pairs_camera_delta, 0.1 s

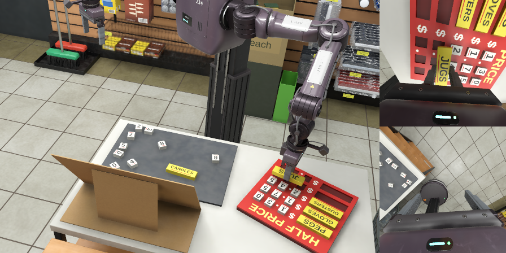R -370 -353 1634, -5 78 62, -63 -50 59, 110. L 344 162 1464, -5 78 62, -51 51 -69, 31. Base. Camera 1084, 5 -78 -62

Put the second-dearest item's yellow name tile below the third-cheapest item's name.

R: position x=+0 y=+0 z=+1 | L: position x=+58 y=+22 z=-22 rotation rx=-0.4 ry=+2.2 rz=+1.2 grip=-10 | base forward=+0 left=+0 turn_left=+0.0
